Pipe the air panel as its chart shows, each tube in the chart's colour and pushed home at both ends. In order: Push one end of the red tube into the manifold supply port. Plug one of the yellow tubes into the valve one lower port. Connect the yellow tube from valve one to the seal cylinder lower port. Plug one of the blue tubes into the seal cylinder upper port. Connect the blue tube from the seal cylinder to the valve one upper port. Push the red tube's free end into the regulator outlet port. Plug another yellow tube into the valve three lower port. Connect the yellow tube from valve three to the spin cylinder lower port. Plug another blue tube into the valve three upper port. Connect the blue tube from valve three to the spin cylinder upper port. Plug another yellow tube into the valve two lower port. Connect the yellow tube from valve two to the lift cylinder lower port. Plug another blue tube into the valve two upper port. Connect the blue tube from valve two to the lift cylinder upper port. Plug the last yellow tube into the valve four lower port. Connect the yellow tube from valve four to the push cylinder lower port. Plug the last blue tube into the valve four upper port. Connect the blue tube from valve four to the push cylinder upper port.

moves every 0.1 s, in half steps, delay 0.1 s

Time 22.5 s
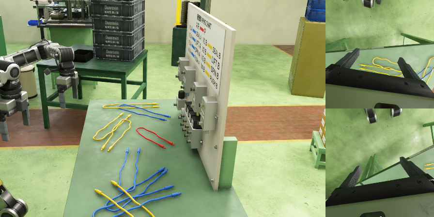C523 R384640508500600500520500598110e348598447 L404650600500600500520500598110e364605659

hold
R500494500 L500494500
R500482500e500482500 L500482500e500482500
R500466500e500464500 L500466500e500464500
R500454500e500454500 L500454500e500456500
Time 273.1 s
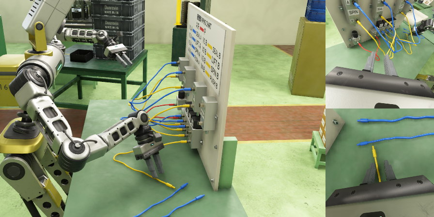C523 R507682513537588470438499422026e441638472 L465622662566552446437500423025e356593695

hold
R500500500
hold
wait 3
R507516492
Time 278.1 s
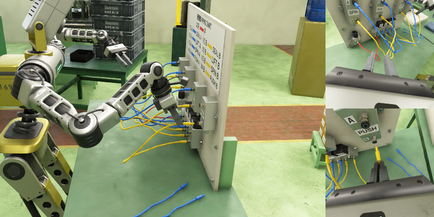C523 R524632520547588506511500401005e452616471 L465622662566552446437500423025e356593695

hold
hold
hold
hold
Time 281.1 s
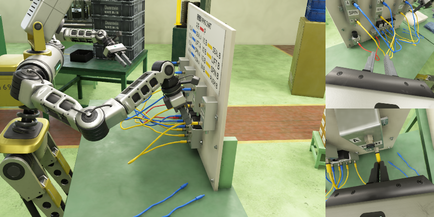C523 R532632521545589506513500401005e457614477 L464622662567551446437500423025e356593695

hold
R529502500
R518502501501502493500
R504502500501500497500
R496504500500500500500
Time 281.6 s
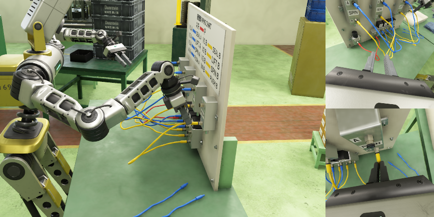C523 R532632521545589505512500401005e457614477 L464622662567551446437500423025e356593695

R491502500500500500500
R493500499500500500500
hold
R500500500
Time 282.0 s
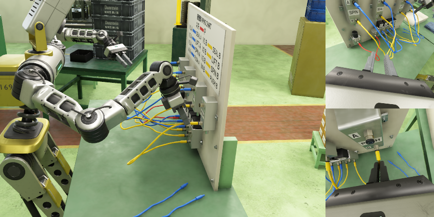C523 R530632521545589505513500401005e456615476 L465622662566552446437500423025e356593695

R503500501
R503500501500500500500
hold
hold
hold
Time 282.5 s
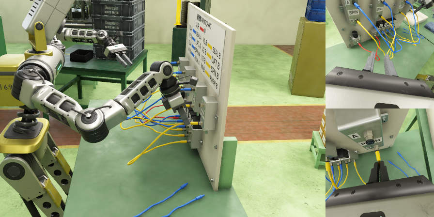C523 R530632521545589506513500401005e456615476 L465622662566552446437500423025e356593695

hold
hold
hold
R500500500500500500522
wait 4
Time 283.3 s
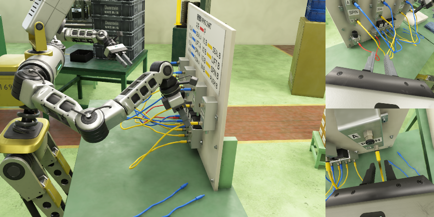C523 R530632521545589506513500401027e456615476 L465622662566552446437500423025e356593695

R500498500
R493484499
R481460497
R477450482499492503500
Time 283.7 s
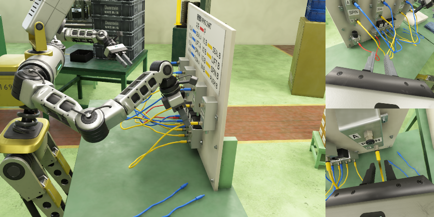C523 R530631521544589506513500401027e456614476 L465622662566552446437500423025e356593695

R482462460499476507500
R496500438499462512500
R514550428495454513500
R522588428495452513500
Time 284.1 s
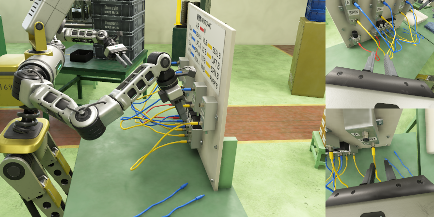C523 R526625513539591512529500404027e454610471 L465622662566552446437500423025e356593695

R523602435494456511500
R520608443493462510500
R518610448493466508500
R516614453494470505500
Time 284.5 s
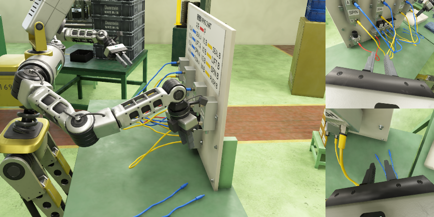C523 R531646499525595518558500418027e451615469 L465622662566552446437500423025e356593695

R517614459495474504500
R514604472495480504500
R511582491496488502500
R507552501
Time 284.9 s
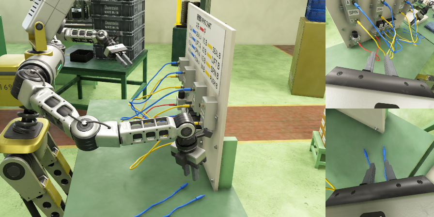C523 R534670490517597519573501431027e453620474 L465622662566552446437500423025e356593695

R503522503
hold
hold
hold
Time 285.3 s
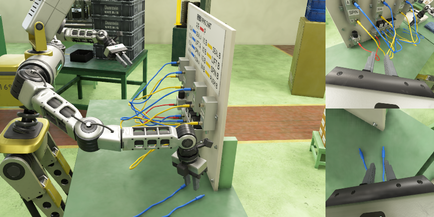C523 R535677490517597519574500433027e454622476 L465622662566552446437500423025e356593695

hold
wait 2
R488506512501498497500
R472514526503498497500
R462520533505496496500
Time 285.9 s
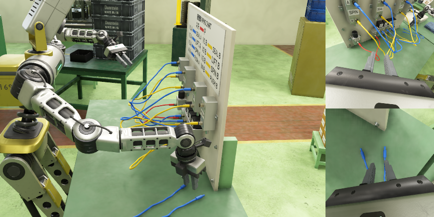C523 R533678492518596519575500433027e453623475 L465622662566552446437500423025e356593695

R459520536505496498500
R461518535505496498500
R467516530504496498500
R481510517
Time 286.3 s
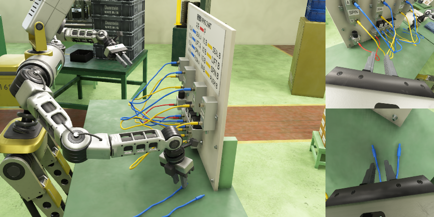C523 R525682500520595523576500435027e445628468 L465622662566552446437500423025e356593695

R494504505502500499500
hold
R502498499
hold
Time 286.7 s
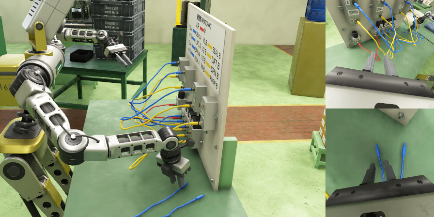C523 R523683501520595524576500436027e443629467 L465622662566552446437500423025e356593695

hold
hold
R505518506
R510536513498500501500
R509540511
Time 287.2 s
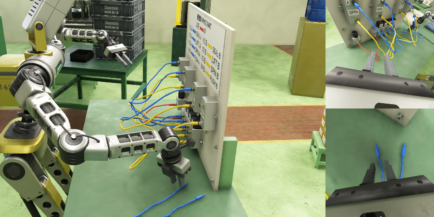C523 R524684501520595524576500436027e444629468 L465622662566552446437500423025e356593695

R504532505
R500518500
R500506500
hold
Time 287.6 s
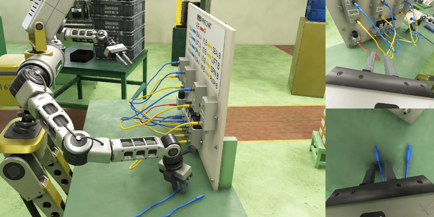C523 R525690503520595523577500436027e445631471 L465622662566552446437500423025e356593695

R500500500500500500474
hold
hold
hold
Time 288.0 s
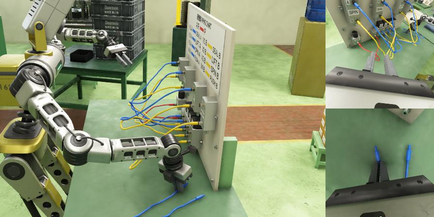C523 R525690503520595523577500436005e445631471 L465622662566552446437500423025e356593695

hold
hold
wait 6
R497476499507504506500
R494452501514510516500
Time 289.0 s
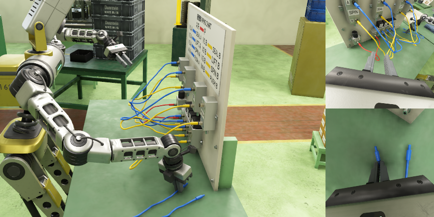C523 R525690503519595524576501435005e445631471 L465622662566552446437500423025e356593695

R491446509526518528500
R490454518537524538500
R491460519545528541500
R492464521547530540500
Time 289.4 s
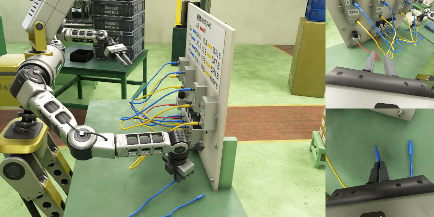C523 R523679505503590543562532429005e449628473 L465622662566552446437500423025e356593695

R494466527547532540500
R495466533545532541500
R494472545539532544500
R494478555538532544500
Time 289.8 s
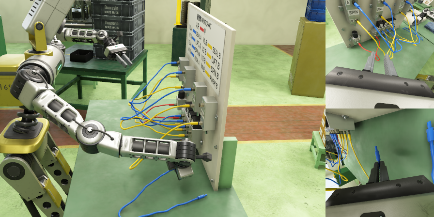C523 R522672511492569572529571436005e454627480 L465622662566552446437500423025e356593695

R497482561544532539500
R498482563551532530500
R499482562555530515500
R500480559557530500500
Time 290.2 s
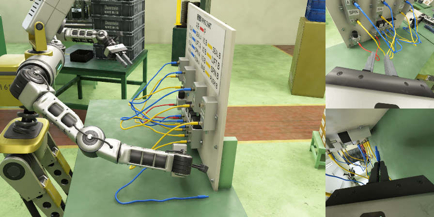C523 R521668525498538593495592462005e453633483 L465622662566552446437500423025e356593695

R498482569550528493500e439582510
R490486579538522487500
R485490584524514489500
R482494581512508492500
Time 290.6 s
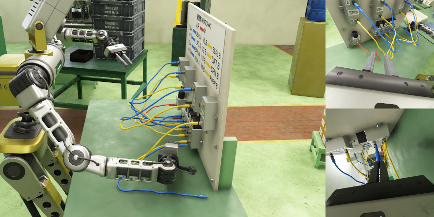C523 R520664541516505599497600495005e441649485 L465622662566552446437500423025e356593695

R481496574506504495500
R482500567
R484500562
R485500555
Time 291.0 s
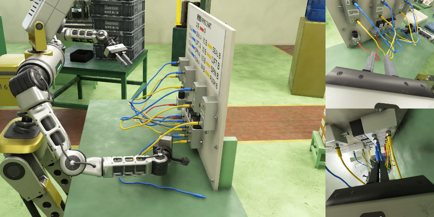C523 R517663557519500598500600500005e436656489 L465622662566552446437500423025e356593695

R491500533
hold
hold
hold
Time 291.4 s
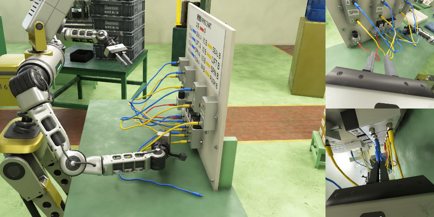C523 R515663562519500598500600500005e435658492 L465622662566552446437500423025e356593695

hold
hold
hold
R519502503500502496500
R539502504499502494500
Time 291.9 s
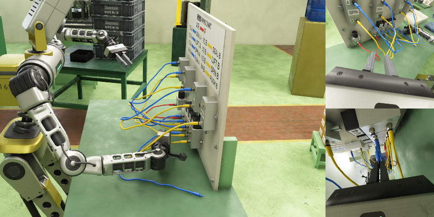C523 R516663562519500598500600500005e435658492 L465622662566552446437500423025e356593695

R537500505500502496500
R526500504
R519500503502502499500
R516500502
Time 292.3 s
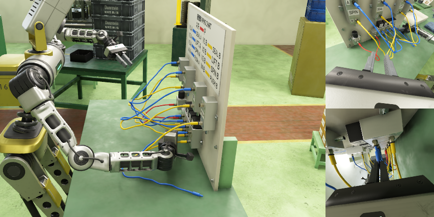C523 R523663563520499598503600500005e441655496 L465622662566552446437500423025e356593695

R513500501500502500500
hold
hold
hold
hold
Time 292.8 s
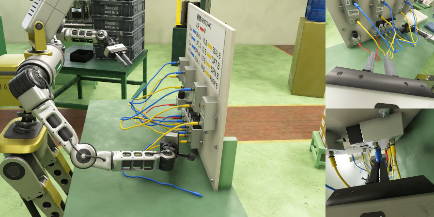C523 R524664563520499598503600500005e443654497 L465622662566552446437500423025e356593695

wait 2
R515498500500506500500
R524498500500508500500
R532498499500508500500
R540496497500512500500
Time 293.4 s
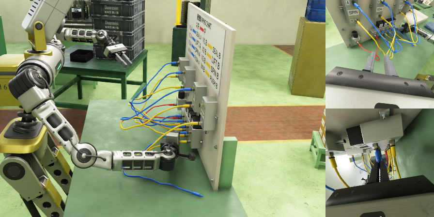C523 R524664563520499598503600500005e443654498 L465622662566551446437500423025e356593695

R545496497
R545496497503514501500
R540496497
R540496497500516500500
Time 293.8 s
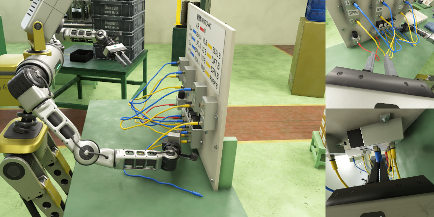C523 R526664564519499598503600501005e445652500 L464622662567551446437500423025e356593695

hold
R538496496
R525496497500510500500
R513498499500506500500
